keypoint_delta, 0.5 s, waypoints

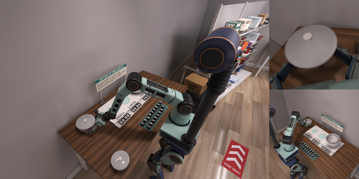R -377 926 667, -76 64 8, 11 0 99, 138. Base. Camera 944, 0 62 78, 100 -1 0

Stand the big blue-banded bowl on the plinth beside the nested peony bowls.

R531452497503503505502505496 B500500500
